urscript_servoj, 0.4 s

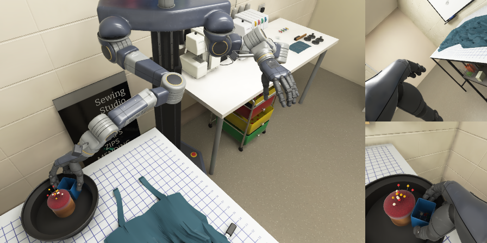R joints -39 79 87 86 -103 -52 80, 565 -386 57, 47 -15 -87, -31 -95 0, 60, tips 15 9 124, 24 84 125, 6 84 125, -10 41 65, -22 39 57. L joints 87 78 -56 134 53 -80 41, 438 329 234, 47 16 -87, -87 -8 -49, 96, tips 15 12 123, 21 -106 124, 4 -106 125, -13 -107 122, -28 -104 102. Torso joints 623. Camera 1033 -87 777, -70 11 -71, 15 99 1
servoj([-0.6751, 1.3705, 1.5178, 1.5045, -1.8004, -0.9117, 1.3879]) # right
rq_move(96) # right
set_thumb([0.015, 0.009, 0.124]) # right
set_index([0.024, 0.084, 0.125]) # right
set_middle([0.006, 0.084, 0.125]) # right
set_ring([-0.010, 0.041, 0.065]) # right
set_little([-0.022, 0.039, 0.057]) # right
servoj([1.5126, 1.3589, -0.9701, 2.3320, 0.9172, -1.3883, 0.7120]) # left
rq_move(0) # left
set_thumb([0.015, 0.012, 0.123]) # left
set_index([0.021, -0.106, 0.124]) # left
set_middle([0.004, -0.106, 0.125]) # left
set_ring([-0.013, -0.107, 0.122]) # left
set_little([-0.028, -0.104, 0.102]) # left
set_torso([0.623])

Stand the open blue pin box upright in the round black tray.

servoj([-0.6787, 1.3961, 1.4927, 1.5192, -1.8104, -0.9351, 1.3643]) # right
rq_move(97) # right
set_ring([-0.010, 0.040, 0.066]) # right
set_little([-0.022, 0.039, 0.059]) # right
